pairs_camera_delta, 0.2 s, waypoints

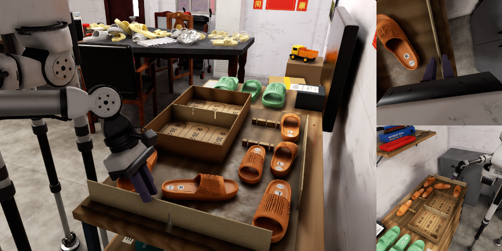R -87 150 650, 37 89 28, -37 42 -83, 16. Base. Camera 513, 0 -89 -46

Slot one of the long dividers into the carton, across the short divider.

position x=-1 y=+12 z=+6 | base forward=+0 left=+0 turn_left=+0.0
